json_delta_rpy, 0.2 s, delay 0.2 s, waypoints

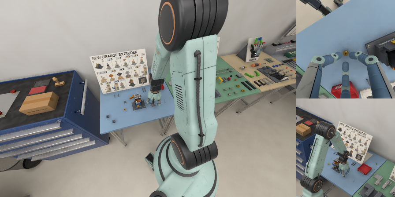R 314 -126 43, 0 0 -100, 98 17 0, 22, tips 0 -19 147, 16 9 147, -16 9 146. Base. Camera 28 164 678, 45 -36 -82, -63 -77 0

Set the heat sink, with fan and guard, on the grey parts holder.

{"arm": {"position": {"x": 8.2, "y": 11.3, "z": 33.3}, "rotation": {"roll": 0.0, "pitch": 0.0, "yaw": -6.0}, "thumb": {"thumb_x": 0.0, "thumb_y": -0.1, "thumb_z": 0.0}, "index": {"index_x": -0.8, "index_y": -0.8, "index_z": -0.9}, "middle": {"middle_x": -0.2, "middle_y": 0.0, "middle_z": 0.0}}, "base": {"forward": 0.0, "left": -0.1, "turn_left": 0.0}}
